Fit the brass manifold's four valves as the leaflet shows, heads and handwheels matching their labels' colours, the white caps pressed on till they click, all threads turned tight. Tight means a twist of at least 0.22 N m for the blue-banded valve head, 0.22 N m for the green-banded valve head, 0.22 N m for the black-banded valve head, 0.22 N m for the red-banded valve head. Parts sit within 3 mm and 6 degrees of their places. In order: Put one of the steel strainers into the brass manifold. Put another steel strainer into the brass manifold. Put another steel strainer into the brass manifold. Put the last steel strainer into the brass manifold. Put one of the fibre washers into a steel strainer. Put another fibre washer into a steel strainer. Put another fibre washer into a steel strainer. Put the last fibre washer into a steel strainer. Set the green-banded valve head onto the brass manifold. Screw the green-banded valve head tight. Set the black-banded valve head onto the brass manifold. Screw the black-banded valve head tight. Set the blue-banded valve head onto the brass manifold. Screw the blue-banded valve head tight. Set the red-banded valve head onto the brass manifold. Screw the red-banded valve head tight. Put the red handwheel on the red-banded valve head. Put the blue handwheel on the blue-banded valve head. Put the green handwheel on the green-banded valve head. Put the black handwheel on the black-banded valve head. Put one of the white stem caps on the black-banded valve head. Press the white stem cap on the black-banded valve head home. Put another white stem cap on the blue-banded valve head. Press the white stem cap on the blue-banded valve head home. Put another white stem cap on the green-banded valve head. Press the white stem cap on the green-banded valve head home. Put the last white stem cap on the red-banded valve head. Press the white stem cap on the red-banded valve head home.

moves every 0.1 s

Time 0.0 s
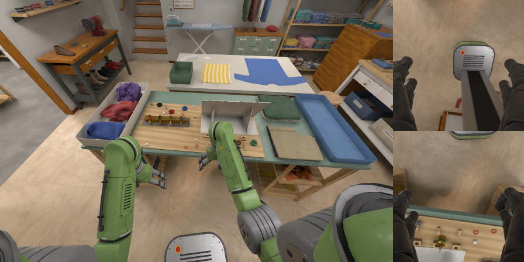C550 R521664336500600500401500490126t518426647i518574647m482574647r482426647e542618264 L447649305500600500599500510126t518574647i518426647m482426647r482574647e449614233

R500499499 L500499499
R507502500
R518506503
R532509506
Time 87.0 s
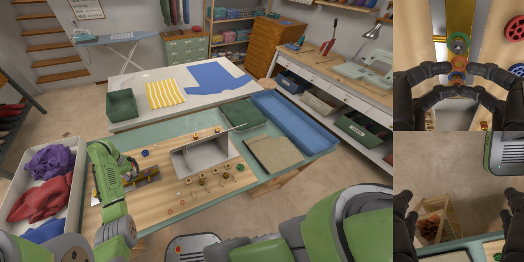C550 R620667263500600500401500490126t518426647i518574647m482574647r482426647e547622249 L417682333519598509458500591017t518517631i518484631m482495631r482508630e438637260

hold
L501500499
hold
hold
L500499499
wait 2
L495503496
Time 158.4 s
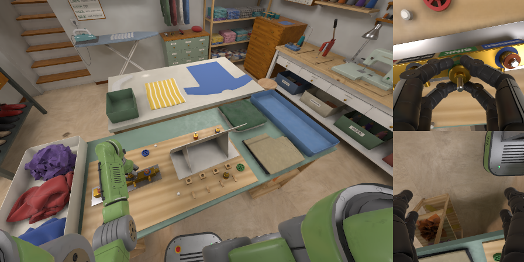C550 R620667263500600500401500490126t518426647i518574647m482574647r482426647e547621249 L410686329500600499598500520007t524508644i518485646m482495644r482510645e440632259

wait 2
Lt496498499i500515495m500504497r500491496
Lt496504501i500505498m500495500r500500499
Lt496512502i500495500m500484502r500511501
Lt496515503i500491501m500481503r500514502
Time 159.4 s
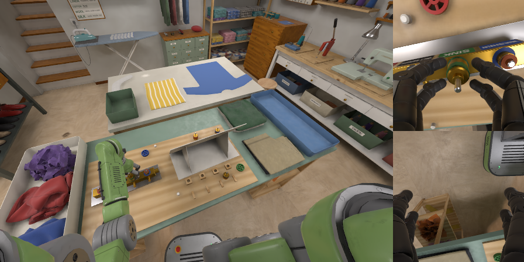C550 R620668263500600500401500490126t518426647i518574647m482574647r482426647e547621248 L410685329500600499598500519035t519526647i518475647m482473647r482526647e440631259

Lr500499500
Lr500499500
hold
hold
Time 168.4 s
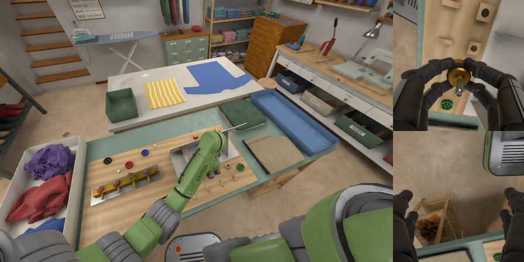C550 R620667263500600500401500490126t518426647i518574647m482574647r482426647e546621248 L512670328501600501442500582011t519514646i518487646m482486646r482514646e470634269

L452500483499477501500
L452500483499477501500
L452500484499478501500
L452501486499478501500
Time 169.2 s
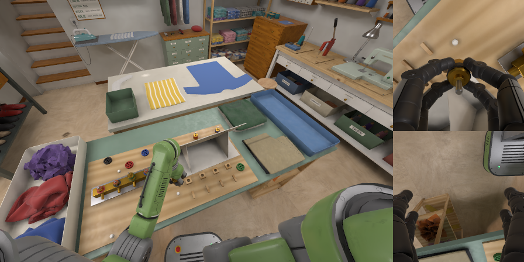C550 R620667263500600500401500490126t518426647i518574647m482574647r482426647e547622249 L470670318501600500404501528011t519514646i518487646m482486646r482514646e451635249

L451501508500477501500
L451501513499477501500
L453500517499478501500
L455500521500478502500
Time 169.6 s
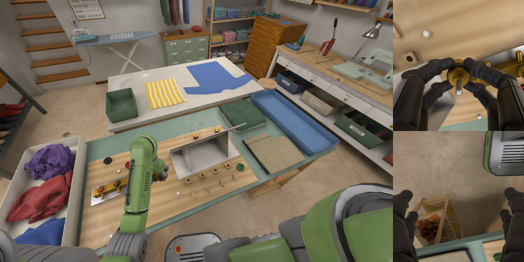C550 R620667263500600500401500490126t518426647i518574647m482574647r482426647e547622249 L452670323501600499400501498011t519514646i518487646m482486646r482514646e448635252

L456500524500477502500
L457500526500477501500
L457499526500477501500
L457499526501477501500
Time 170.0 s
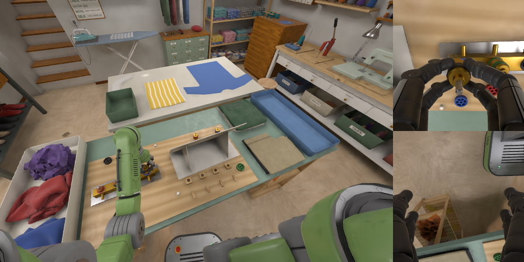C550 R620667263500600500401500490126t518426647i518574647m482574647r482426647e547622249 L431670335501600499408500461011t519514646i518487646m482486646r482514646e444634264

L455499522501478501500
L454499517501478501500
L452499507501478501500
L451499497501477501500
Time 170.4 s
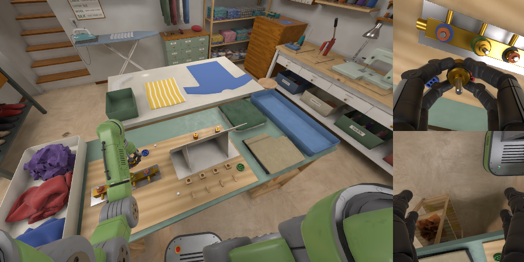C550 R620667263500600500401500490126t518426647i518574647m482574647r482426647e547622248 L412670342501600499426500433011t519514646i518487646m482486646r482514646e436634274

L454500484500477501500
L459502474500478501500
L465507468500478501500
L472511465500479500500
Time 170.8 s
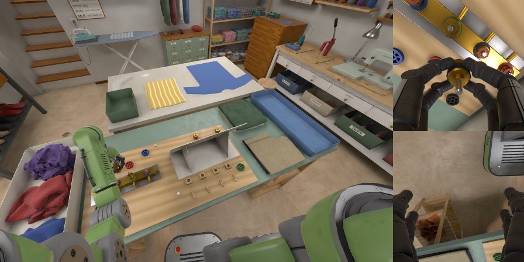C550 R620667263500600500401500490126t518426647i518574647m482574647r482426647e547622248 L394672333500600500453500412011t519514646i518487646m482486646r482514646e430635270

L480512470500486500500
L488511478500493501500
L494507488
hold
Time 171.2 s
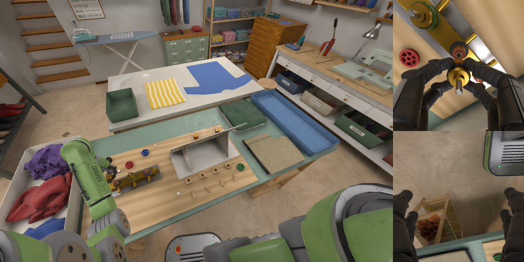C550 R620667263500600500401500490126t518426647i518574647m482574647r482426647e547622249 L388677323500600500466500406011t519514646i518487646m482486646r482514646e430639264

hold
hold
hold
hold
L501499498
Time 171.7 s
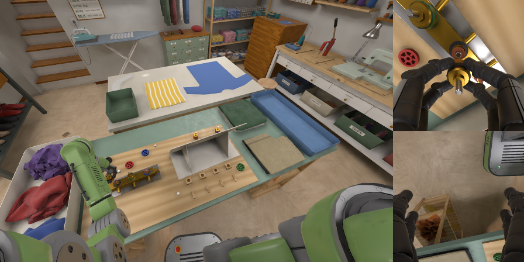C550 R620667263500600500401500490126t518426647i518574647m482574647r482426647e547622249 L387677323500600500466500406011t519514646i518487646m482486646r482514646e430639264

hold
L501500499
Le502483497
hold
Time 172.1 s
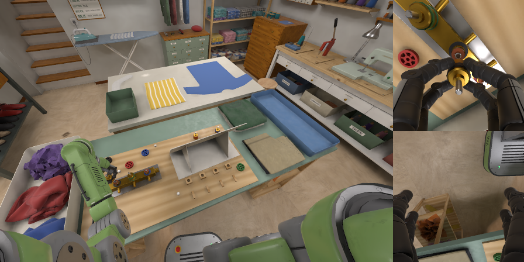C550 R620667263500600500401500490126t518426647i518574647m482574647r482426647e547622249 L388677323500600500466500406011t519514646i518487646m482486646r482514646e430639264

L501499499
L507500497
L513502495
L512506495
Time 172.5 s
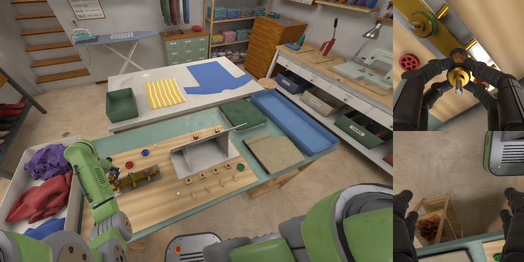C550 R620667263500600500401500490126t518426647i518574647m482574647r482426647e547622248 L391678322500600500466500406011t519514646i518487646m482486646r482514646e432640262

L507508497
L503510498
L501510499
L500509499
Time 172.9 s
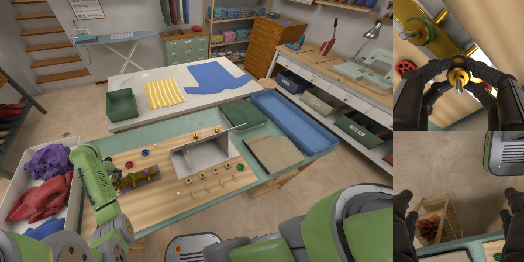C550 R620667263500600500401500490126t518426647i518574647m482574647r482426647e547622249 L392683321500600499466499406011t519514646i518487646m482486646r482514646e433642261

L499508499
L500504499
hold
L500500499
hold
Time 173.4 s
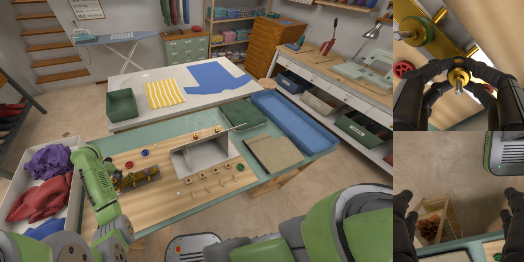C550 R620667263500600500401500490126t518426647i518574647m482574647r482426647e547622249 L392684322500600500466500406011t519514646i518487646m482486646r482514646e434642260

L500500499500503500500t499489495i501515494m501513495r501485493
L500500499500522500500
L500500499500543500500m501514494r501485493
L500500499500552500500i501516494r501485494
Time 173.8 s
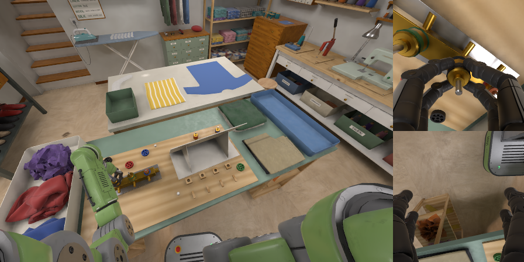C550 R620667263500600500401500490126t518426647i518574647m482574647r482426647e547622249 L392684322500600500437500422011t519514646i518487646m482486646r482514646e434642260

L500500499500554500500i501516494r501485494
L500500499500554500500i501516494m501514495r501485494
L500500499500554500500
L500500499500553500500
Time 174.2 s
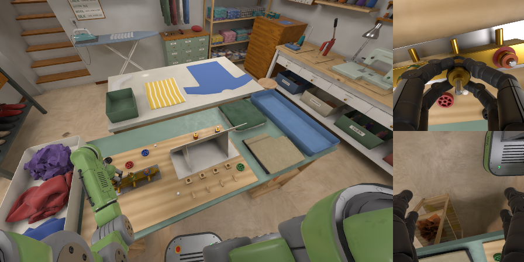C550 R620667263500600500401500490126t518426647i518574647m482574647r482426647e547622249 L392684321500600500400500492011t519513646i518487646m482486646r482514646e434641260

L500500499500553500500
L500500499500554500500
L500500499500554500500
L500500499500554500500
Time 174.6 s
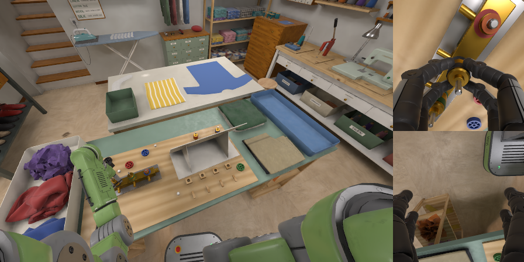C550 R620667263500600500401500490126t518426647i518574647m482574647r482426647e547622249 L392684321500600499426500567011t519513646i518487647m482486646r482514646e434639260

L500500499500553500500
L500500499501553500500
L500500499501554500500
L500500499500554500500
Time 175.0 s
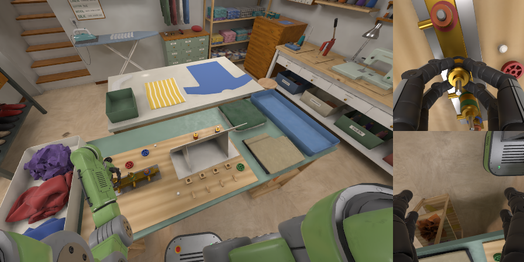C550 R620667263500600500401500490126t518426647i518574647m482574647r482426647e547622249 L392685321500600500497500600011t519513646i518486647m482486646r482514646e434637259

L500500500500554500500
L500500499500554500500
L500500499500553500500i501516493m501515494r501485494
L500500499500553499500
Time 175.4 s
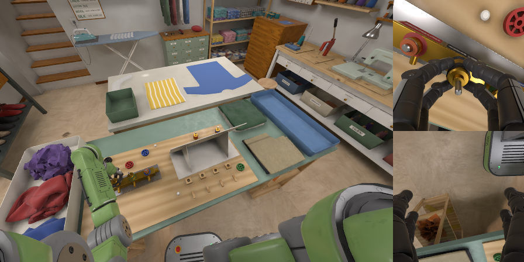C550 R620667263500600500401500490126t518426647i518574647m482574647r482426647e547622249 L392685321500600499571501571011t519513646i518487647m482486646r482514646e435634259

L500500499500550499500
L501500499501531500500
L501500499501511500500
hold
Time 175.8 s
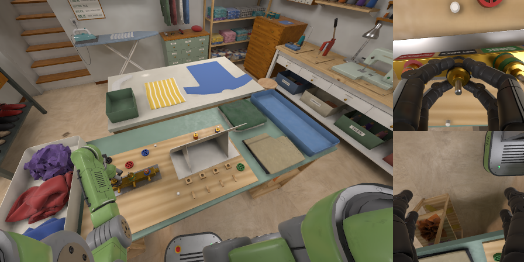C550 R620667263500600500401500490126t518426647i518574647m482574647r482426647e547622249 L392685322500600500595500530011t519513646i518486646m482486646r482514646e435633258

hold
Lt499492497i501512495m501511495r501489495
Lt500497499i500504499m500504499r500496499
Lt500501500i500499500m500499500r500501500
L500500499500499500500t500501500i500499500m500499500r500501500
Lt500502500i500499500m500499500r500502500
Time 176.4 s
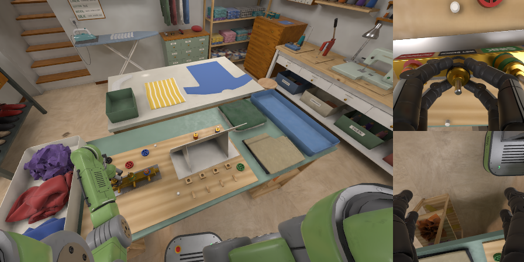C550 R620667263500600500401500490126t518426647i518574647m482574647r482426647e547622249 L392685322500600500595500531015t519515646i518484647m482484647r482515646e435633258

L500500500500495500500t500502500i500498500m500498500r500502500
L500500500500475500500t500506500i500494500m500494500r500506500
L500499499500454500500t499509500i500490499m500491499r500510500
L500499499500443500500t499507500i500492499m500492499r500508500
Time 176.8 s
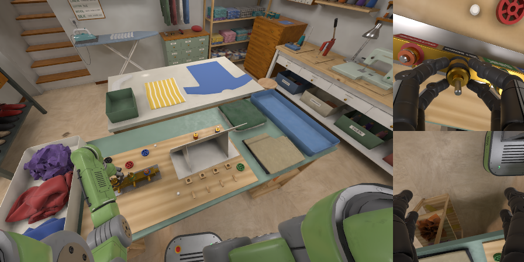C550 R620667263500600500401500490126t518426647i518574647m482574647r482426647e547622249 L392685321500600500571500571029t519523646i518477646m482477646r482522646e435634259

L500499499500441500500i500496500m500496500r500504500
L500499499500441500500
L500499499500442500500
L500499500500442500500m500501500
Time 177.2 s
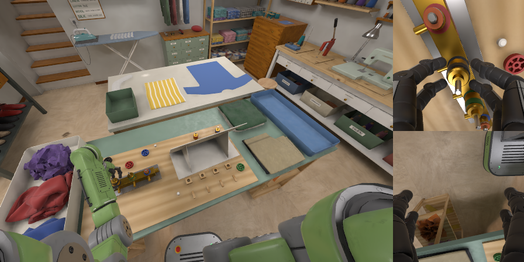C550 R620667263500600500401500490126t518426647i518574647m482574647r482426647e547622249 L392684322500600500490500599034t518525646i518475647m482475646r482525646e434637259

L500499499500441500500
L500499499500441501500
L500499499500441500500
L500499499500441500500
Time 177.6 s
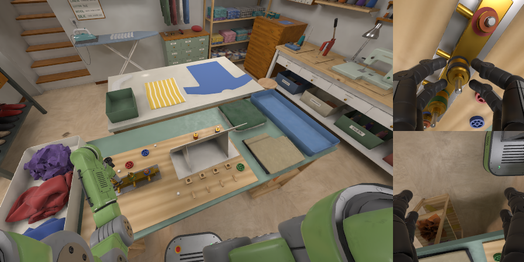C550 R620667263500600500401500490126t518426647i518574647m482574647r482426647e547622249 L392684322500600500416500554034t518525646i518475647m482475646r482525646e434639259

L500499499500442500500
L501499500500442500500
L500499499500442500500
L500499499500441500500
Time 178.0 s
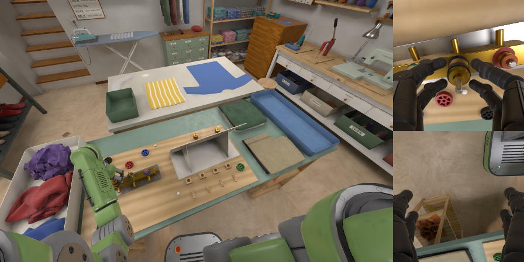C550 R620667263500600500401500490126t518426647i518574647m482574647r482426647e547622249 L392684321500600500405500469034t518525646i518475647m482475646r482525646e434641260

L500499499500441500500
L500499499500442500500
L500499499500442500500
L500499499500441500500
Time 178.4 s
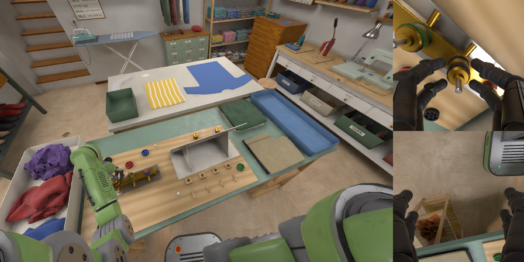C550 R620667263500600500401500490126t518426647i518574647m482574647r482426647e547622249 L392684321500600499464499407034t518525646i518475647m482475646r482525646e434642260

L500499499501441500500
L500499499501442500500
L500499499500442500500
L500499499500441500500
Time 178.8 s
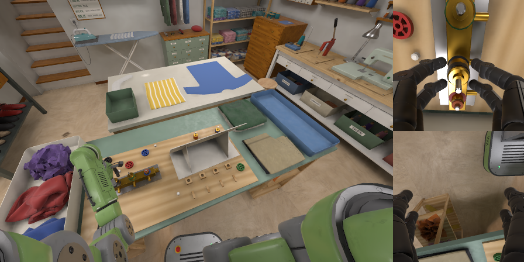C550 R620667263500600500401500490126t518426647i518574647m482574647r482426647e547622249 L392684321500600500550500413034t518525646i518475647m482475646r482525646e433643261

L500499499500441500500
L501499499500442500500
L501499499500446500500
L500499499500466500500
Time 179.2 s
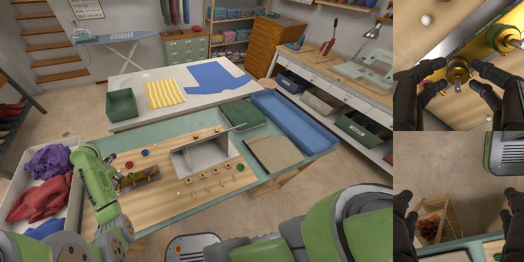C550 R620667263500600500401500490126t518426647i518574647m482574647r482426647e547622249 L392684321500600499597500477034t518525646i518475647m482475646r482525646e433644261

L499499499501488500500
L500499499
L500499499500500500500
hold
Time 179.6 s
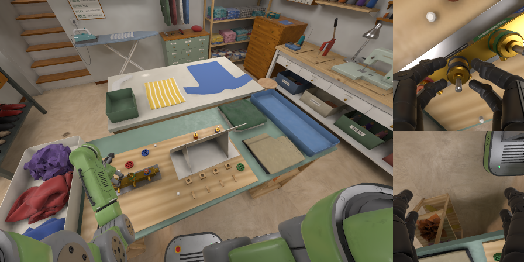C550 R620667263500600500401500490126t518426647i518574647m482574647r482426647e547622249 L392683322500600500598500482034t518525646i518475647m482475646r482525646e433644261

hold
Lt500498500i500503500m500502500r500498500
Lt500496500i500505500m500504500r500496500
L501500499500501500500i500505500m500504500
Lt500496500i500505500m500504500r500496500
